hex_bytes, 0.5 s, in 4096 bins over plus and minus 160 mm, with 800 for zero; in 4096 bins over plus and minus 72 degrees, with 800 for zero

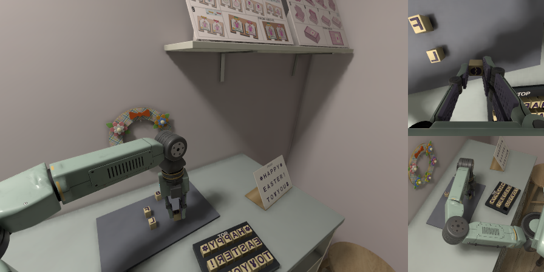R -91 460 414, 0 100 0, 95 0 31, 23. Base. Camera 531, 0 41 91, 100 0 0

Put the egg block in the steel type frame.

39897A68581481FBCCFFF800800800
